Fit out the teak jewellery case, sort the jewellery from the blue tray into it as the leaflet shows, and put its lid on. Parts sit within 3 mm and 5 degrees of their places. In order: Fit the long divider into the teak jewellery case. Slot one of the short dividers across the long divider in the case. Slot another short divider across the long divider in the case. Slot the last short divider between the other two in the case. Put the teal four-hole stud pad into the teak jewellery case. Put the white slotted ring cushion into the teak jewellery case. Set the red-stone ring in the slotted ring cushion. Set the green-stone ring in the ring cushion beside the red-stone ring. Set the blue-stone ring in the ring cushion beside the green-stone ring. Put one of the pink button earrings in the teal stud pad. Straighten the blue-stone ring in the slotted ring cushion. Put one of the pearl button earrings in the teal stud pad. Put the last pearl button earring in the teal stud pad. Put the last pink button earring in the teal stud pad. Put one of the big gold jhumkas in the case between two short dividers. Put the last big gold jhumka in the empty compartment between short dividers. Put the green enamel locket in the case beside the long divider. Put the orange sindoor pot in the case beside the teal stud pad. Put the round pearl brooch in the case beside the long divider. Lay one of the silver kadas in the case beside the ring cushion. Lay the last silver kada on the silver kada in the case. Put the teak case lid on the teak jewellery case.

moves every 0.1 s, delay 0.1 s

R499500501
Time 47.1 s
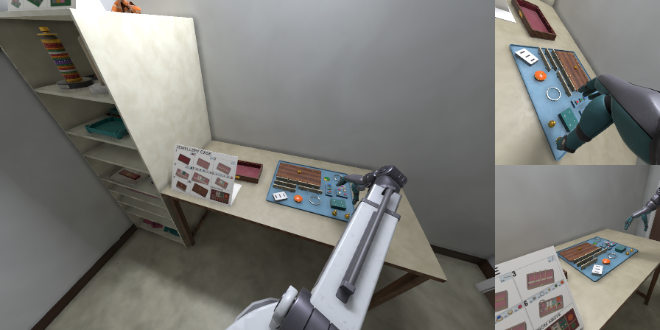C539 R622656387500600500478500598093t515490622i521603619m504605623r487605619l472601598e614608343

R499498501
R500492501e500492500
R500485501e500485500
R500479501e500479500
R499477501e500477500
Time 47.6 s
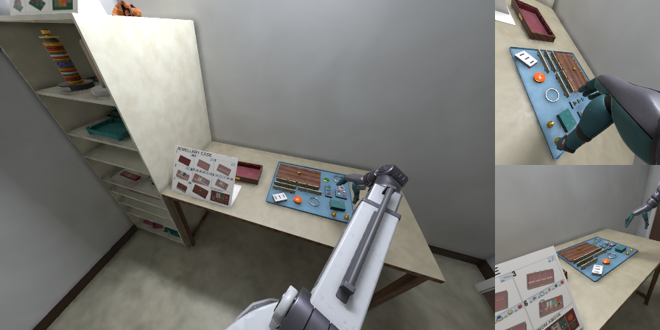C539 R621649383500600500480500598093t515490622i521603619m504605623r487605619l472601598e613604339

R499477501e500477500
R499478501e500478500
R500478501e500477500
R500478501e500477500
R499477501e500477500
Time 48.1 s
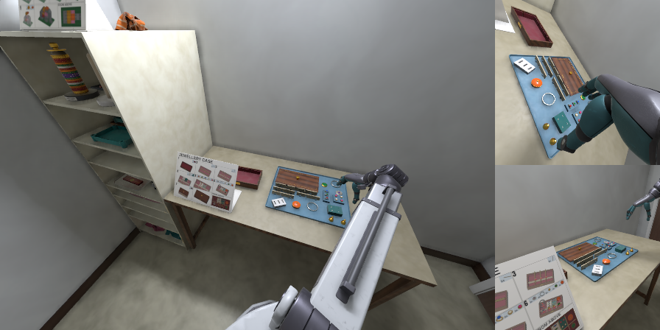C539 R618651388500600500479500598093t515490622i521603619m504605623r487605619l472601598e610604344

R499477501e500477500
R499478501e500478500
R500482501e500481500
R500489502e501488500
hold
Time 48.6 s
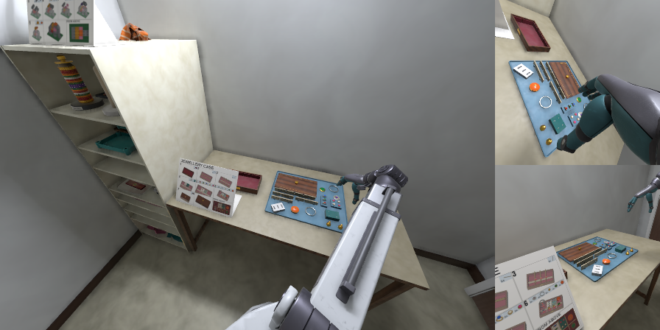C539 R619654385500600500479500598093t515490622i521603619m504605623r487605619l472601598e612607341

R499500501
hold
R499499501
hold
hold
Ri498500500m500490501r500496501
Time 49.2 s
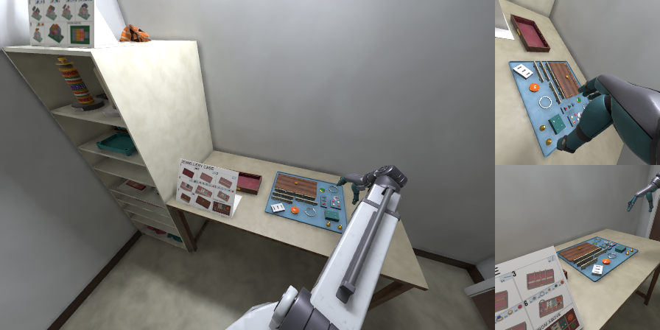C539 R619655385500600500479500598093t515490622i521603619m504605623r487605619l472602598e611608342

Ri497500500m500468497r500473503l501488505
Ri495500500m501443480r501445491l504462505
Rm502447469r503437468l508441489
Rm501465472r504453457l509445470
Rr503478470l507468471
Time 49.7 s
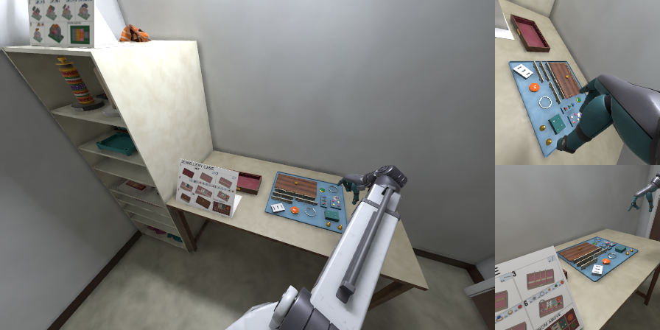C539 R619655385500600500479500598073t515490622i517603619m505552608r488553613l474566604e611608342

Rm501494492r501494487l504489480
Rm501497493r500499497l502497492
Rr500499498l502499496 B500498500
Rm500499497r500499498l501499498 B502491500
Rr500499498l501500498 B504479500
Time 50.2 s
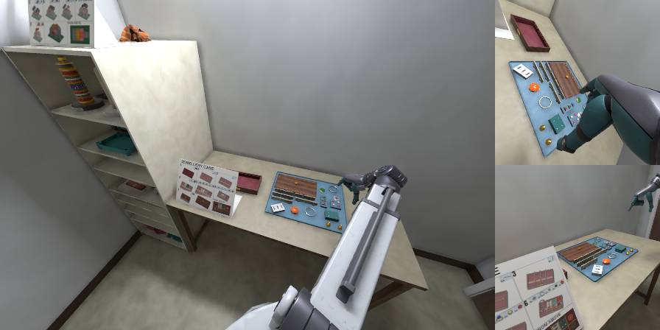C539 R620655385500600500479500598065t515490622i516603619m506537587r491532581l482533572e612608342

Rr500500498 B506466500
B508456500
B510448500
Rr500500498 B512442500
B512438501
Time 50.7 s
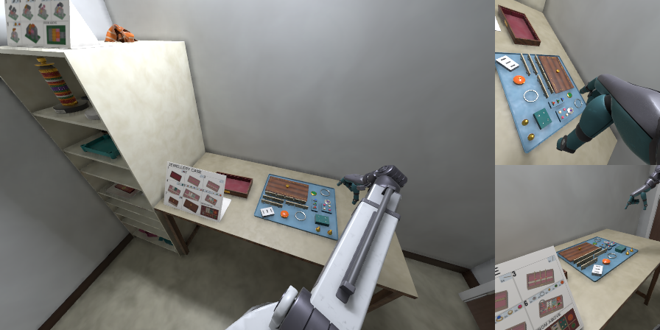C539 R621656388500600500479500598065t515490622i516603619m506537587r491531580l482533571e614609345

B512437501
B511439500
B511443500
B509452500
B507462500
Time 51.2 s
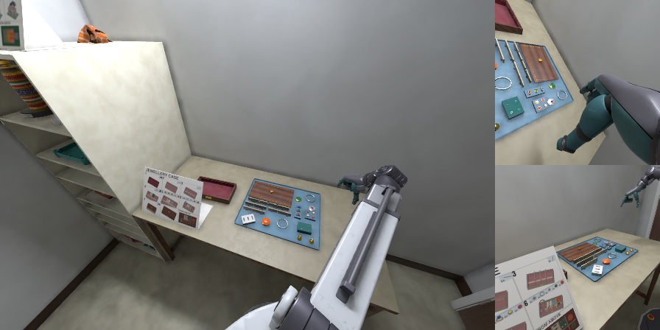C539 R618655385499600500479500598065t515490622i516603619m506537587r491531579l482533570e609608341

B505473500
B503485500
hold
hold
hold
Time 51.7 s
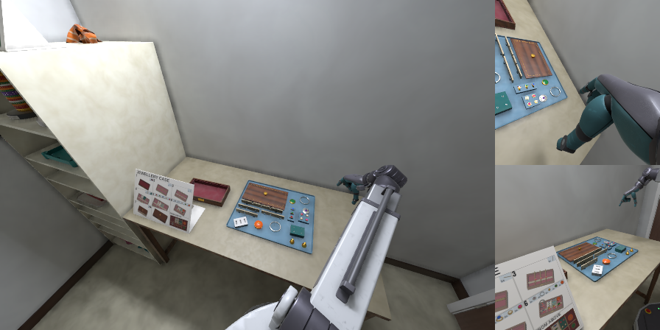C539 R620655387500600500478500598065t515490622i516603619m506537587r491531579l482533570e613608343

hold
hold
hold
R498501501
R493504504500499500500t500504500i499497501
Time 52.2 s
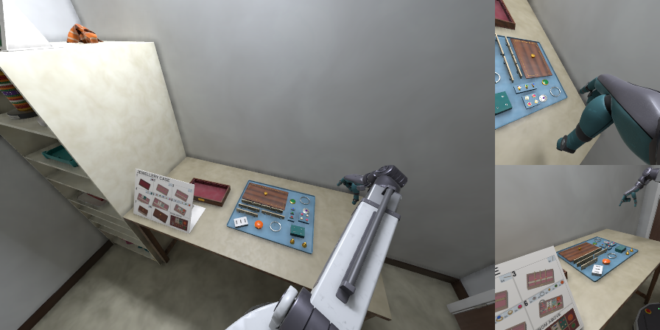C539 R621655387500600500478500598065t515490622i516603619m506537587r491531579l482533570e614608343

R486509507500497500500t500508500i499494502
R477516510500494500500t500510500i499491503
R468522513500492500500t500511499i500490502
R462526516500490500500t500510496i500489497
R459528517500488500500t500511489i500490492
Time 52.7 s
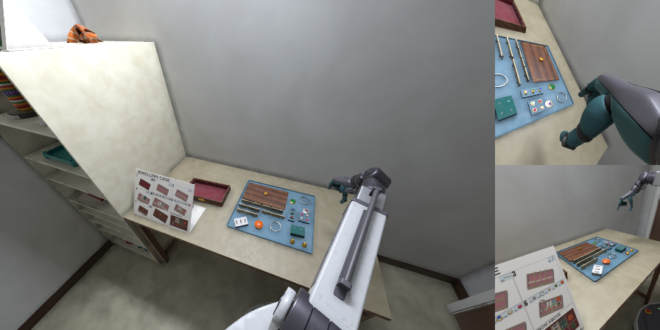C539 R610663392500600500469500595048t515502622i515592621m506537587r491531579l482533570e608613347

R458529517500486500500t500510487i500490487
R457529518500484500500t501510489i501491487
R457529518500481500500t501509492i502490491
R458529518500478501500t502510495i502490496
R458529518500475501500t501510497i501491499
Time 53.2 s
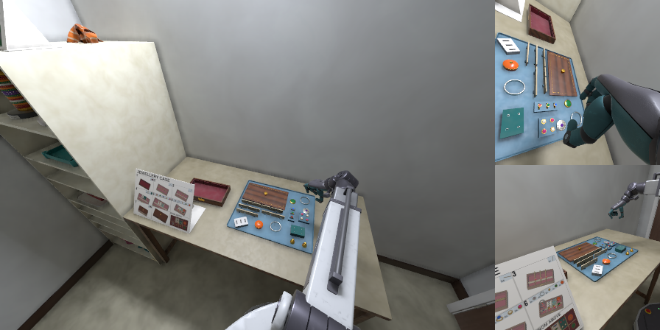C539 R587679400501600499442501581023t516518606i516576606m506536587r491531579l482533570e595626357

R458529518500473500500t501511498i501491499
R459528517500470500500t500510499
R460527516500468501500i501495499
R463525516500467501500t500503500
R465524515500467501500t500497499i501495498m500499499r500500498l500499499
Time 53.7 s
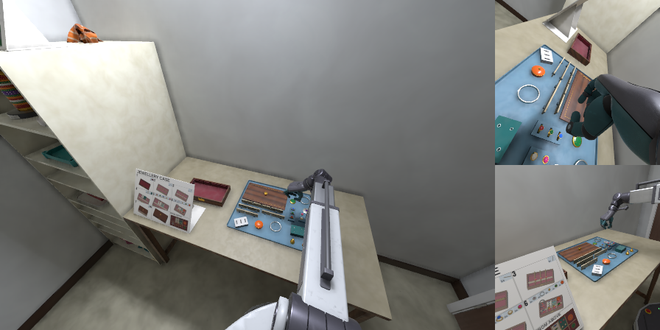C539 R565694409501600500408501539004t517532604i518566605m506536587r491531579l482533570e584639376

R468523514500467501500t500495500i500499500m500500501r500500499l500500501
R469521514500467500500t500499500i500498500m500500501l500500501
R470520513500467500500m500500501
R472519512499467500500t501507498i501493497m500499497r500499497l501500498
R473519512499468500500t500501500i500499500m500501500r500500499l500500501
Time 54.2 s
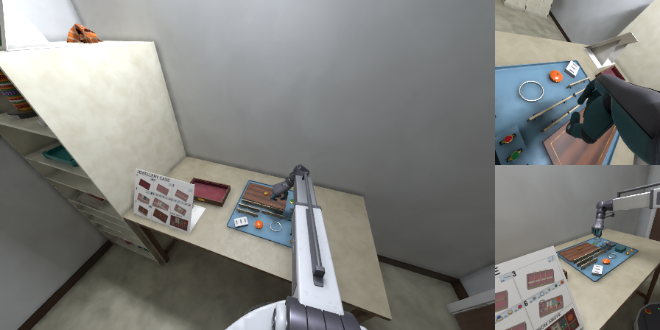C539 R550705415501600500401501485004t517530604i518563605m506536587r491532578l482532570e570649399

R473519512500468501500t500501500i500499500m500501500l500500501
R473518511500468501500t500500501i499503502r500500501
R474517511500468500500
R475517511500467499500
R476517510500468500500i500501500
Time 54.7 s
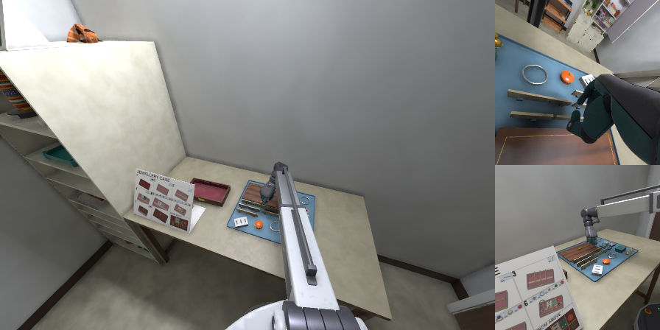C539 R534716421500600500432500426001t518533604i518562605m506537586r491531579l481532571e550658419

R479518509499473500500
R484517507500480500500
R490513505500487500500
R495509502500493500500
R498505501
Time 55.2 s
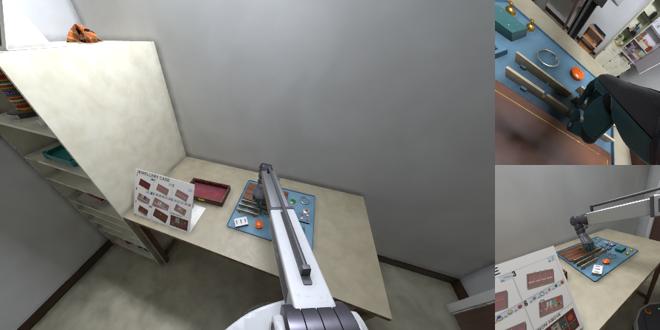C539 R525724425500600500466500406001t518533604i518563605m506537587r491531579l481532571e532667428

hold
R500500500500500500500
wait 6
R501500501
hold
hold
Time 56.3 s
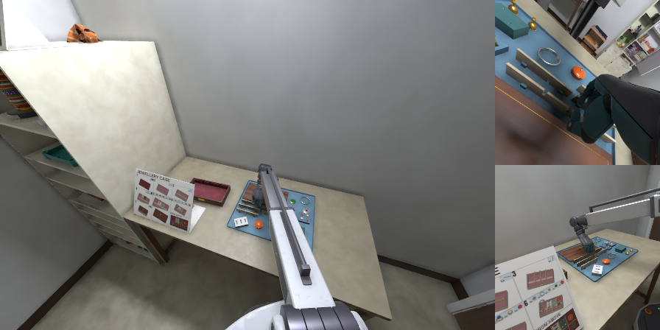C539 R525725425500600500467500405001t518533604i518563605m506537587r491531579l481532571e531668429

hold
R505503499
R509508497
R509512497
R506513498
R503511499
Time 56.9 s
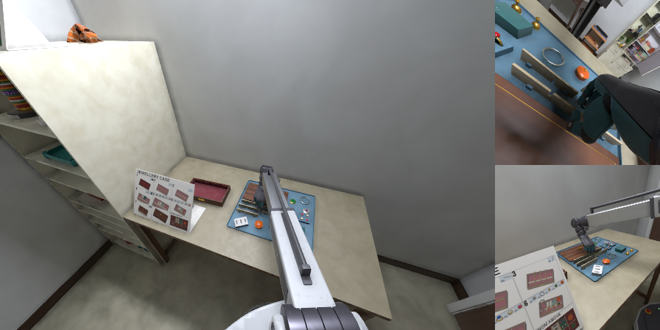C539 R528728424500600500467500405001t518533604i518563605m506537587r491531579l482532571e534670428

R501508500
hold
hold
hold
Rt500503500i500497499
Rt500505500i501495499
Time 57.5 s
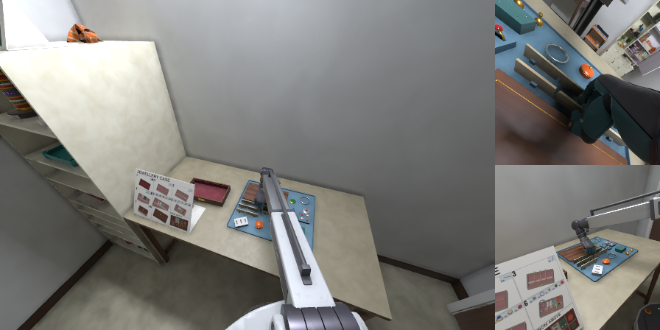C539 R529732424500600500467500405001t518533604i518563605m506537587r491531579l481532571e534673428

hold
Ri501496499
Ri501496499
Rt500501500i500496499
Rt500499500i499500500
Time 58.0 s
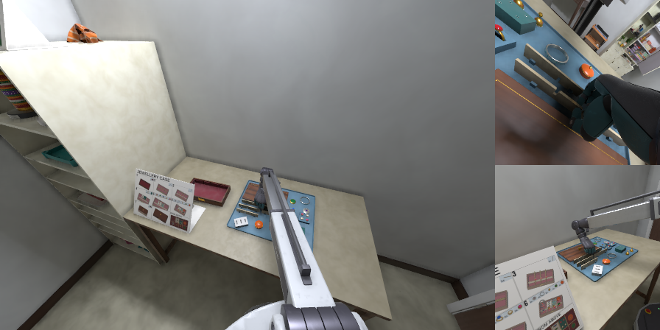C539 R528732424500600500467500405000t518538604i519557604m506537587r491531579l481532571e534673428

Rt501505496i501495497m500499498r500499497l501500499
Rt501511492i502490493m500498496r500499496l502499496
Rt502516489i503486489m500498496r500499496
Rm500498496r500499496l502499496
Rt502516490i502486490m500498496r500499496l502500496
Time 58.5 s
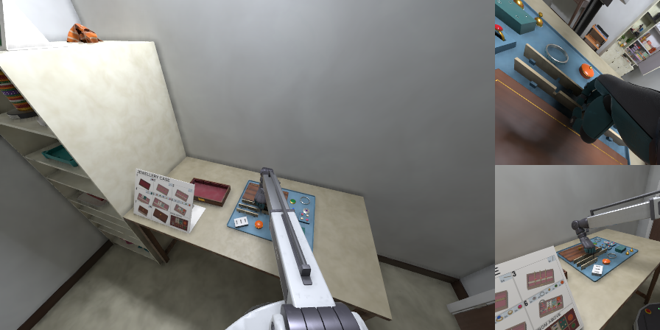C539 R528732424500600500467500405000t518539603i521554602m506535583r491530576l483531567e534673428

R500500500m500499496r500499496l501499496
Rm500499496r500499496l501499496
Rt502516489m500499496r500499496l501499496
R500498500m500499496r500499496
R500495500m500499496r500499496
